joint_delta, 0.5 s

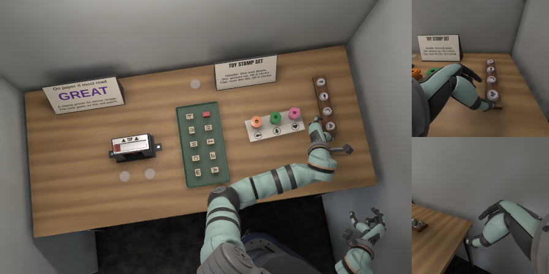R joints 8 5 -51 123 -5 -104 139, 379 -2 937, 50 49 -71, 70 -71 0, 32, tips 13 9 104, 12 70 106, 6 37 62. L joints 25 23 -33 91 9 -87 152, 561 207 853, 61 -27 -75, -37 -93 3, 34, tips 13 -7 105, 13 -71 106, 5 -37 62. Torso joints 312. Base. Camera 88 309 2205, 17 14 -98, 57 -82 -2

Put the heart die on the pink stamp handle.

R500500500500500500500501t500500500i500501500m500500500 L507497492477492517505499t500499500i500500500m500500500 B500500500
